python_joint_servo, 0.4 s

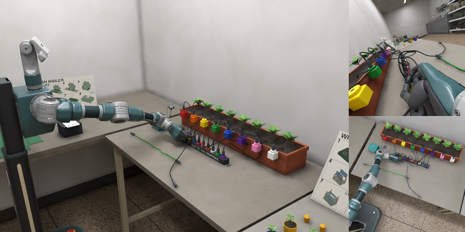R joints 78 6 -123 27 -136 84 1, 768 -293 46, 72 -49 -48, -50 -86 12, 0, tips 22 39 103, 19 59 108, 6 45 63, -10 44 56, -22 42 50. Torso joints 627. Base. Camera -271 -1714 836, 51 78 -35, 83 -56 -4
arm.servo_j([1.364, 0.098, -2.155, 0.475, -2.375, 1.465, 0.024])
arm.gripper.move(0.000)
arm.move_thumb(0.022, 0.039, 0.103)
arm.move_index(0.019, 0.059, 0.108)
arm.move_middle(0.006, 0.045, 0.063)
arm.move_ring(-0.010, 0.044, 0.056)
arm.move_little(-0.022, 0.042, 0.050)
torso.move(0.627)
base.move(0.000, 0.000, 0.000)

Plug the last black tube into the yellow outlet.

arm.servo_j([1.323, 0.061, -2.153, 0.403, -2.367, 1.431, 0.012])
arm.move_thumb(0.022, 0.061, 0.089)
arm.move_index(0.024, 0.033, 0.089)
arm.move_little(-0.022, 0.043, 0.050)
torso.move(0.625)
